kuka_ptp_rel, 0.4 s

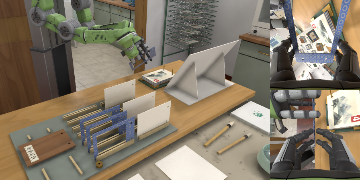R joints -2 -15 74 38 85 -120 88, 494 -11 151, -6 69 -72, 76 -44 -48, 5, tips 18 -11 145, 18 10 146, -18 10 146, -18 -11 146. L joints -2 -26 27 105 45 -63 -49, 537 85 141, 74 -40 -53, -12 71 -70, 119, tips 19 68 147, 18 -68 148, -18 -67 148, -18 68 148. Torso joints 813. Base. Camera 979 -1184 651, -33 81 -49, 92 39 2

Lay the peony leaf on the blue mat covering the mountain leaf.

R: PTP_REL {A1 6.17, A2 7.97, A3 -0.60, A4 -3.63, A5 -5.09, A6 -6.78, A7 -2.53}
R: GRIP(13.9)
R: SET_thumb({thumb_x 0.0, thumb_y -1.2, thumb_z 0.4})
R: SET_index({index_x 0.0, index_y 2.2, index_z 0.5})
R: SET_middle({middle_x 0.0, middle_y 1.6, middle_z 0.6})
R: SET_ring({ring_x 0.0, ring_y -1.1, ring_z 0.4})
L: PTP_REL {A1 -5.56, A2 6.41, A3 6.02, A4 -7.84, A5 -9.12, A6 -15.56, A7 23.74}
L: GRIP(104.3)
